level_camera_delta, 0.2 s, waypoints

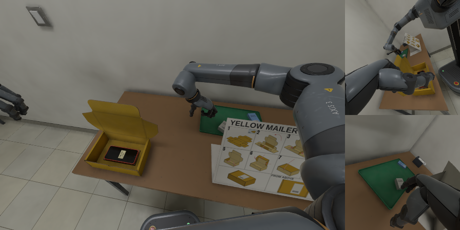R 144 496 441, -1 100 0, 100 1 3, 79, tips 17 -1 124, 28 95 125, 6 95 124, -13 40 67. L -474 290 252, 16 99 3, -96 16 -24, 33, tips 89 -17 100, 25 -63 125, 6 -71 126, -13 -51 118. Base. Head -7 49. Camera 1377, 0 75 66, 100 0 0

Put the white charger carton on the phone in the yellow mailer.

R540502508500527499499t499500500i500500500m500500500r500500499 L500500500t500500501i500500500m500500500r500500500 B500500500
